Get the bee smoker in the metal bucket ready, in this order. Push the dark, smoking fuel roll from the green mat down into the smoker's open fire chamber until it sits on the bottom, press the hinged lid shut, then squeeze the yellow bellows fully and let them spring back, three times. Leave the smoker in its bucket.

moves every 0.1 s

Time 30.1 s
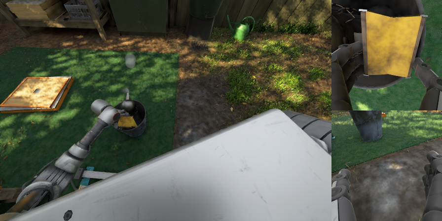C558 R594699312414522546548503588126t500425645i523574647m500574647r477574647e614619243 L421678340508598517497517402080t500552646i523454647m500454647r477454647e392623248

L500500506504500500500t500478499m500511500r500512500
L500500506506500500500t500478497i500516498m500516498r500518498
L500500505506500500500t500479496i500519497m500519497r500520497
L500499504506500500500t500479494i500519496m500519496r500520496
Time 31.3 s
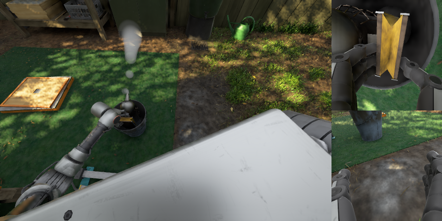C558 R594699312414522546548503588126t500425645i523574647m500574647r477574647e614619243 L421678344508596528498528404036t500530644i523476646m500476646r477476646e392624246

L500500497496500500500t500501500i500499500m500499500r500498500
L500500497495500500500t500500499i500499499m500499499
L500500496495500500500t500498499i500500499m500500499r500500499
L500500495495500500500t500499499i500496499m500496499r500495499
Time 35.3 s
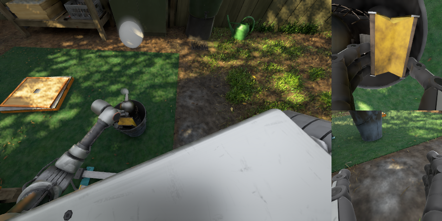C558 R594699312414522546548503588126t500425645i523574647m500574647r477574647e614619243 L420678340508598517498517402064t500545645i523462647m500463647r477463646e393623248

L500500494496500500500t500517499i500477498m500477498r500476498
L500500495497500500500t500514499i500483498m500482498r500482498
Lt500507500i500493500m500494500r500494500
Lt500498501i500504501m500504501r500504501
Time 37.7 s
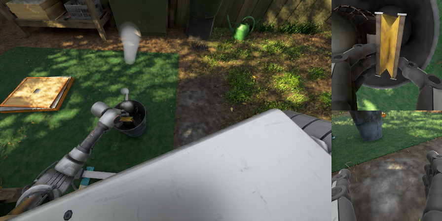C558 R594699312414522546548503588126t500425645i523574647m500574647r477574647e614619243 L421677344507596528498528404033t500527643i523475646m500476646r477476646e393625246

L500500499498500499500t500500499i500500499m500500499r500500499
L500500497496500499500t500501500i500499500m500499500r500499500
L500500497496500500500t500501500i500499500m500498500r500498500
L500500496496500500500t500499500i500500499r500499500
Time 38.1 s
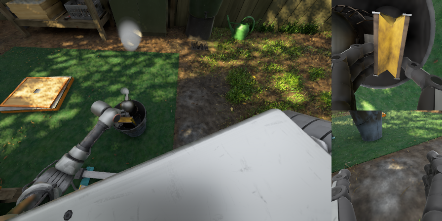C558 R594699312414522546548503588126t500425645i523574647m500574647r477574647e614619243 L421677343508597524498524403043t500532644i523471647m500472647r477472646e393624247

L500500495495500500500t500497499i500501499m500501499r500500499
L500500495495500500500t500503499i500494499m500494499r500493499
L500500494495500500500t500509500i500487499m500487499r500487500
L500500494496500500500t500515500i500481499m500480499r500480500
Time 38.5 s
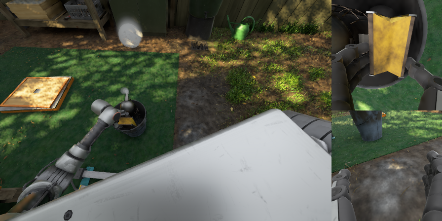C558 R594699312414522546548503588126t500425645i523574647m500574647r477574647e614619243 L421678340507598517498517401063t500542644i523461646m500461646r477462646e393624248

L500500494496500500500t500520499i500478498m500477498r500477499
L500499495t500518499i500482498m500481498r500481498
L500498497t500511499i500492499m500492499r500491499
L500493498499500500500t500500501i500502501m500503501r500502500e495496502
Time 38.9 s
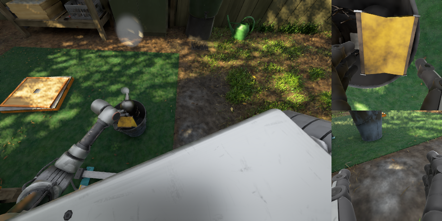C558 R594699312414522546548503588126t500425645i523574647m500574647r477574647e614619243 L421677338508599514498514401105t500562644i523439645m500439645r477439645e393623248

L500482499t500495501i500507502m500507502r500507502
L498470498499500499500t500494501
L494460495499499497500r500504501
L488458491498496493500
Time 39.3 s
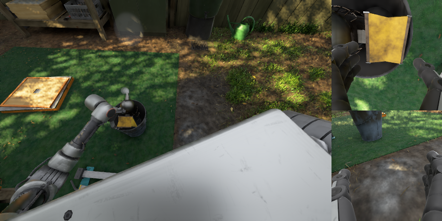C558 R594700312414522546548503588126t500425645i523574647m500574647r477574647e614619243 L419665337509599513499513401094t500557645i523445647m500445647r477445647e388621249

L482462485497494488500m500501500
L477467482497492485500
L475469481497492484500
L476471481496492484500e477489481
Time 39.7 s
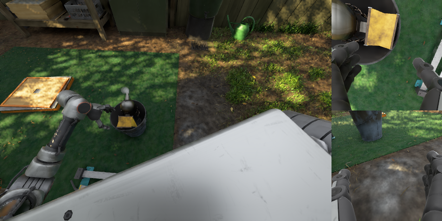C558 R594699312414522546548503588126t500425645i523574647m500574647r477574647e614619243 L411649329528595511512508401092t500556645i523446647m500446647r477446647e380618242

L478472482496492485500e472483481
L481476485497494488500e477485483
L486482489498495491500e487491487
L491489494499497494500
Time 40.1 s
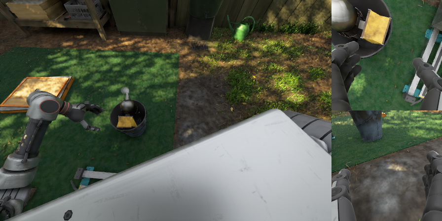C558 R594699312414522546548503588126t500425645i523574647m500574647r477574647e614619243 L404639323542590511521502402092t500556645i523446647m500446647r477446647e371612234

hold
hold
L501501500500500499500
hold
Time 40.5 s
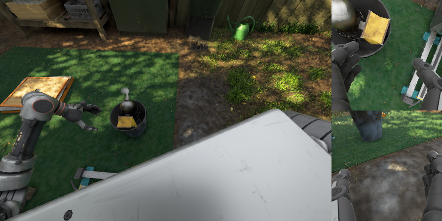C558 R594699312414522546548503588126t500425645i523574647m500574647r477574647e614619243 L402638322546588511523500403092t500556645i523446647m500446647r477446647e371612233

L500500500
hold
hold
hold
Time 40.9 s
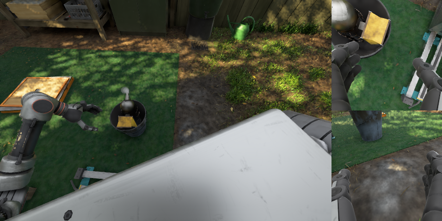C558 R594699312414522546548503588126t500425645i523574647m500574647r477574647e614619243 L402638322546588511523500403092t500556645i523446647m500446647r477446647e371612233

hold
hold
hold
hold
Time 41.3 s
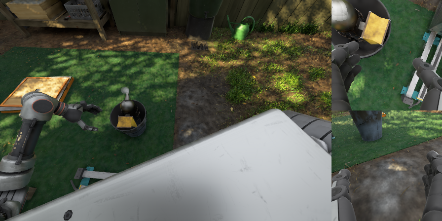C558 R594699312414522546548503588126t500425645i523574647m500574647r477574647e614619243 L402638322546588511523500403092t500556645i523446647m500446647r477446647e371612233

done
